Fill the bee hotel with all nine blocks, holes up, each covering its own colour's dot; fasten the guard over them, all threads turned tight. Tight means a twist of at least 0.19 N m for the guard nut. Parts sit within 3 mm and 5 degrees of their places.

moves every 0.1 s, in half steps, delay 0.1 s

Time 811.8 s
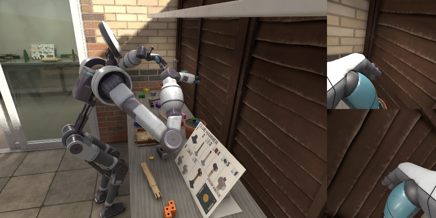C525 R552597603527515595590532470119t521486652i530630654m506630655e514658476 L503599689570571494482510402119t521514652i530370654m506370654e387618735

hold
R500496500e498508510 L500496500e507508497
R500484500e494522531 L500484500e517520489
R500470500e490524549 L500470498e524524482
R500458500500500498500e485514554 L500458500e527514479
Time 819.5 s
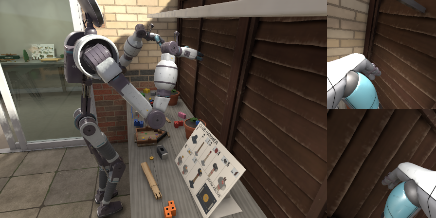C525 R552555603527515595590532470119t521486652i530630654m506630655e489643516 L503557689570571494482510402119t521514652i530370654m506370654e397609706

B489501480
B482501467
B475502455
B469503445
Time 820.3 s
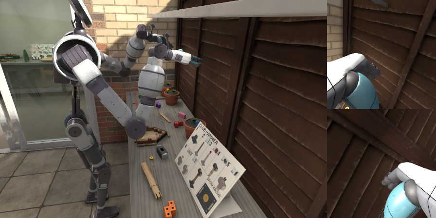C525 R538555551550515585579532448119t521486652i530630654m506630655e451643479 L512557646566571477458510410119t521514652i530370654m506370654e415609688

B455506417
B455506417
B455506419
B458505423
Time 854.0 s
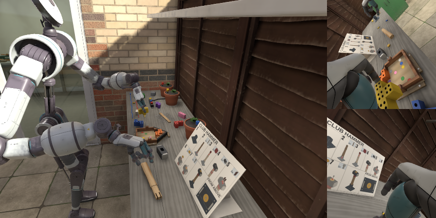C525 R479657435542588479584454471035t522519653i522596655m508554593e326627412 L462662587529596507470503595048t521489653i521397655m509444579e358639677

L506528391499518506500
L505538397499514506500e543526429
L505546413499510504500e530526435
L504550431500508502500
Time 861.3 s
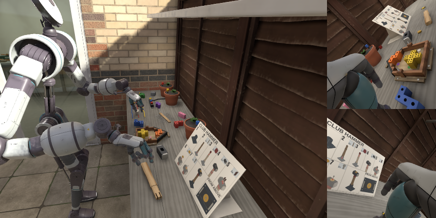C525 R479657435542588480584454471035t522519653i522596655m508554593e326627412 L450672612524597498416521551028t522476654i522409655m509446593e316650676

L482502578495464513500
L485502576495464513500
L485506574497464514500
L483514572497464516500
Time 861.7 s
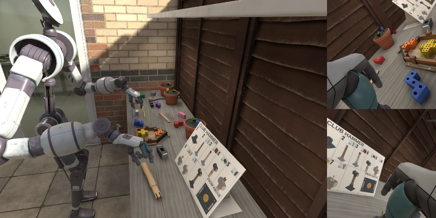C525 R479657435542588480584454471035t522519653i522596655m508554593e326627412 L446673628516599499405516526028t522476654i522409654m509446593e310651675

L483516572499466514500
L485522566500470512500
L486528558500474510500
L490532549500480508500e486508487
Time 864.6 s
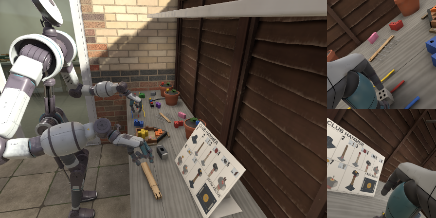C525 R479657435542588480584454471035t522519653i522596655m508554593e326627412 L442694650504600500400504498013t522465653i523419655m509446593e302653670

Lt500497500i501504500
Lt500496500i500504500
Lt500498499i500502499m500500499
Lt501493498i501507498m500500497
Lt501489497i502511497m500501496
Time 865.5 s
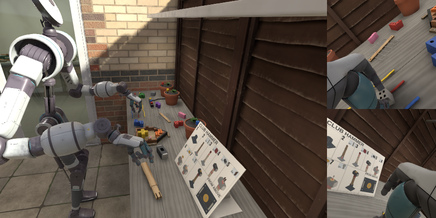C525 R479657435542588480584454471035t522519653i522596655m508554593e326627412 L442694650504600500400504498008t522463653i524423655m509446587e302653670

Lm500500496
L500498500
L500488500m500500496
L500474500
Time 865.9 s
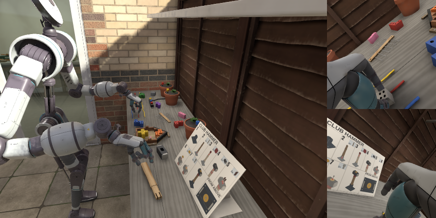C525 R479657435542588480584454471035t522519653i522596655m508554593e326627412 L442694650504600500400504498008t522463653i524423655m509446583e302653671

L500452498
L503432495500502500500m500499498
L520420480501508496500
L540420463501514494500
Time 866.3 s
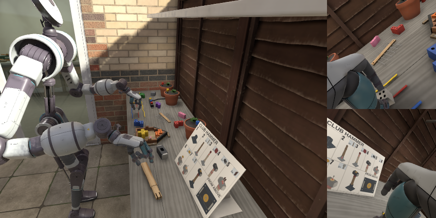C525 R479657435542588480584454471035t522519653i522596655m508554593e326627412 L442683649504600500400504499009t522463653i524423655m509445579e306651674

L554436446500522490500
L559452439501528486500
L556468434502530482500
L553472431502532480500
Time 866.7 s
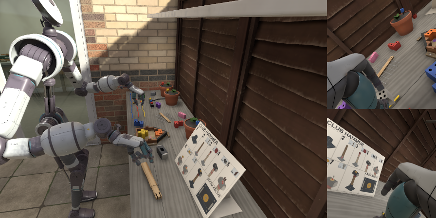C525 R479657435542588480584454471035t522519653i522596655m508554593e326627412 L453670638512599500402512515009t521463653i524423655m509445579e318651675

L549482428502532480500
L548486426504532480500
L545494421504532480500
L543498417506532481500
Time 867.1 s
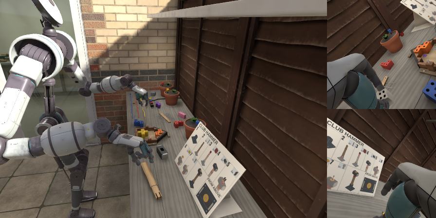C525 R479657435542588480584454471035t522519653i522596655m508554593e326627412 L464666623525597499410524537009t521463653i524423655m509445579e327651674

L538502412507532485500e547506481
L533502407509532487500
L528500404508532491500
L522500400509534496500
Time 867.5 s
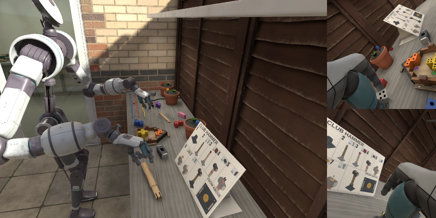C525 R479657435542588480584454471035t522519653i522596655m508554593e326627412 L472666604535594498424530557009t521463653i524423655m509445579e338651670

L516500401510534502500
L510500402511532508500
L503500403510532512500
L499500404509532516500
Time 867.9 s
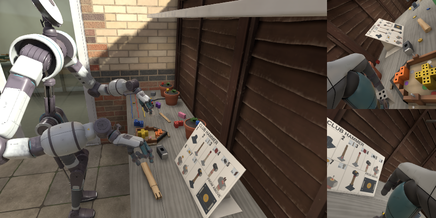C525 R479657435542588479584454471035t522519653i522596655m508554593e326627412 L475666584532595497438523575009t521463653i524423655m509445579e354649666

L492500407507532518500
L488502410506532520500e576488456
L483506413506532520500
L479510412504532521500
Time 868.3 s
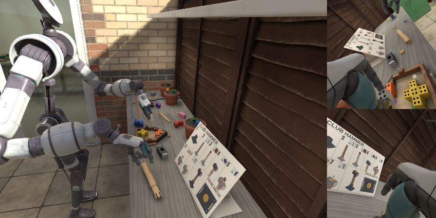C525 R479657435542588480584454471035t522519653i522596655m508554593e326628412 L472667565519598497455512589009t521463653i524423655m509445579e370646657

L476514416504530519500
L474524417502530519500
L472532425501526515500
L475534434500520512500
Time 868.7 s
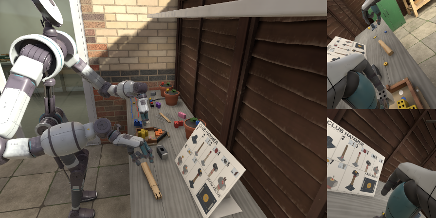C525 R479657435542588480584454471035t522519653i522596655m508554593e326627412 L467671548506600497475504597009t521463653i524423655m509445579e380644647

L477538451500512508500
L482536466499506504500
L489530484
L495520493500502500500
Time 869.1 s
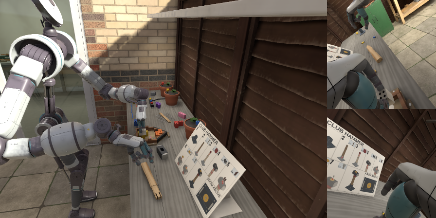C525 R479657435542588480584454471035t522519653i522596655m508554593e326627412 L462679538501600497482503598009t521463653i524423655m509445579e380646642

L500510498
hold
L500500500
hold
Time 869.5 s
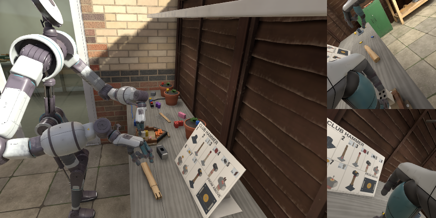C525 R479657435542588480584454471035t522519653i522596655m508554593e326627412 L462681538501600497483503598009t521463653i524423655m509445579e380646641

hold
hold
L502500502498496500500
L501500504495490497500
L501502504495490497500
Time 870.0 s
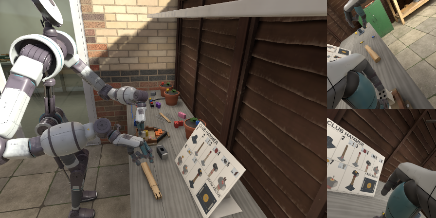C525 R479657435542588480584454471035t522519653i522596655m508554593e326627412 L462680538502600496480505598009t521463653i524423655m509445579e379647642

L502508502
L500512500
L500514500
L500512500
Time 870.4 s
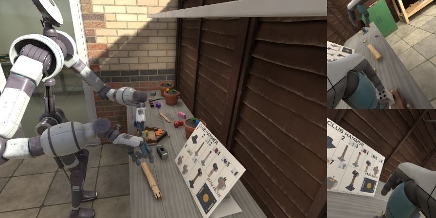C525 R479657435542588480584454471035t522519653i522596655m508554593e326627412 L462683538502600494478506597009t521463653i524423655m509445579e377648642

L500512500
L500512500
L500512500
L500510500
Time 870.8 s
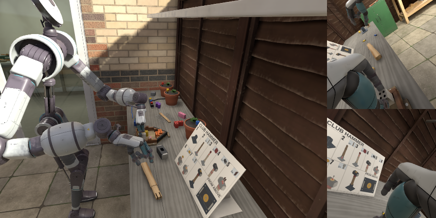C525 R479657435542588480584454471035t522519653i522596655m508554593e326627412 L462685539503600494478506597009t521463653i524423655m509445579e377649642

L498512498
L498512498
L498512498
L498512498
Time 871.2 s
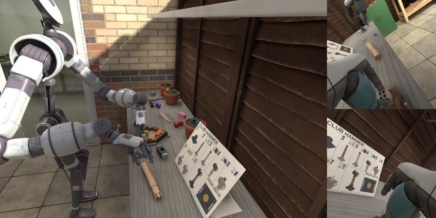C525 R479657435542588480584454471035t522519653i522596655m508554593e326627412 L462687538502600494478506597009t521463653i524423655m509445579e376649641

L498512498
L500512500
L500508500
L500504500
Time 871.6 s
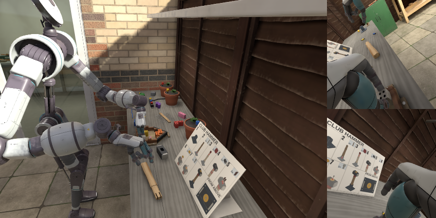C525 R479657435542588480584454471035t522519653i522596655m508554593e326627412 L462690538502600494478506597009t521463653i524423655m509445579e375650641

L500502500
L500502500
hold
hold
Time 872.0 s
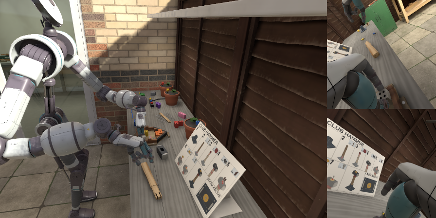C525 R479657435542588480584454471035t522519653i522596655m508554593e326627412 L462690538502600494478506597009t521463653i524423655m509445579e375650641

hold
Lt501494499i501506499
Lt500501500i500501500
Li500499500
hold
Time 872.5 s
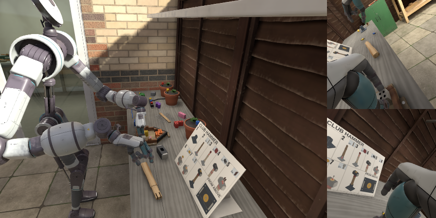C525 R479657435542588480584454471035t522519653i522596655m508554593e326627412 L462690538503600494478506597011t521465653i523422655m509445579e375650641

Lt500500499i500499500
Lt500501500i500499500
Lt500503500i499498499
Lt500502500
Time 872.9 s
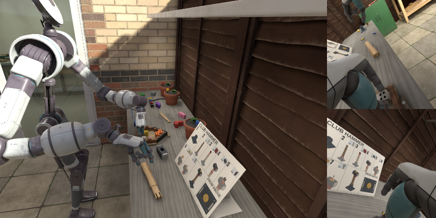C525 R479657435542588480584454471035t522519653i522596655m508554593e326627412 L462690538503600494478506597013t521466653i523420655m509445579e375650641

Lt500501500i499497500m500501506
Lm500502509
Lm500502509
Li500499500m500499505
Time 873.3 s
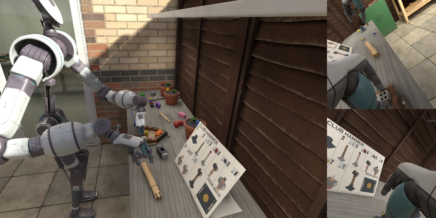C525 R479657435542588480584454471035t522519653i522596655m508554593e326627412 L462690538503600494478506597014t521467653i523417655m509447587e375650641

Lm500498505
Lm500500503
Lm500500503
L500494500
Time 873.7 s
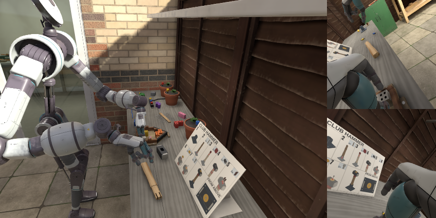C525 R479657435542588480584454471035t522519653i522596655m508554593e326627412 L462690538503600494478506597015t521467653i523416655m509446592e375650641

L500484500
L500464500500498500500t500505501i499496500
L502442500t500508501i499492500
L507420506500494500500t501511500i499490500
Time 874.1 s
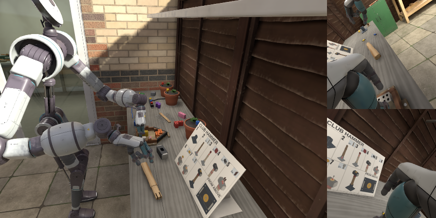C525 R479657435542588480584454471035t522519653i522596655m508554593e326627412 L462683538503600494477506597022t521471653i522412655m509446592e377649642

L517404516500486498500t500511500i499489500
L525402526500476498500t500511500i499489500
L532412533498468498500t500511500i500489500
L541424539499464496500t500511500i500489500
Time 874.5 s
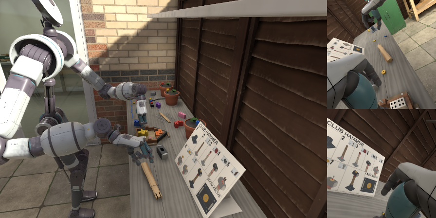C525 R479657435542588480584454471035t522519653i522596655m508554593e326627412 L467664543505600495463507592042t521485653i521398655m509446592e380645645

L547432542499464494500t500512500i500490500e505494505
L552438547499464494500t500512500i500490500
L555448552499464494500t500510500i500491500
L560458557497464493500
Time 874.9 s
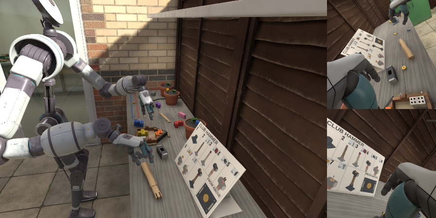C525 R479657435542588480584454471035t522519653i522596655m508554593e326627412 L477651552510599496440509580064t521500653i521385655m509446592e382643646

L562464557497464495500
L565472560497464495500
L567478561497464495500
L569488563498462498500
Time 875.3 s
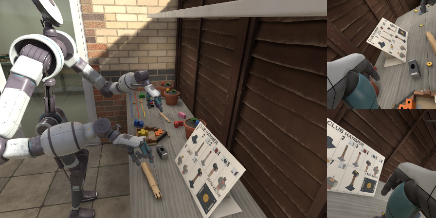C525 R479657435542588480584454471035t522519653i522596655m508554593e326627412 L491645565513599496422513562068t521502653i521382655m509446592e383642647

L570494565498462500500
L570502565498464500500
L568512565498464502500
L569520563497464504500
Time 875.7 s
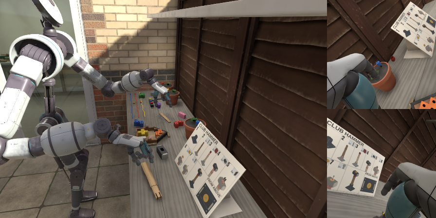C525 R479657435542588480584454471035t522519653i522596655m508554593e326627412 L505645578513599497409513539068t521502653i521382655m509446592e386640645

L567526561499462504500e523482497
L566534558499462504500e527472509
L564540558499464506500e526476501
L560550555499464506500e529476500
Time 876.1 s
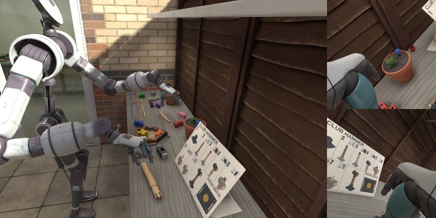C525 R479657435542588480584454471035t522519653i522596655m508554593e326627412 L519651590509600498401509514068t521502653i521382655m509446592e391636645

L555558550501464506500e529474500
L552564547501464506500e527480489
L547570540501464506500
L538580532501468504500
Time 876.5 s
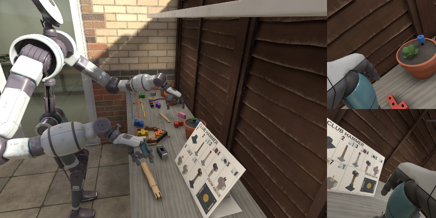C525 R479657435542588480584454471035t522519653i522596655m508554593e326627412 L529664600503600499401503488068t521502653i521382655m509446592e397632642

L530580524504474503500
L519574518504482503500
L510564510502490500500
L503548507
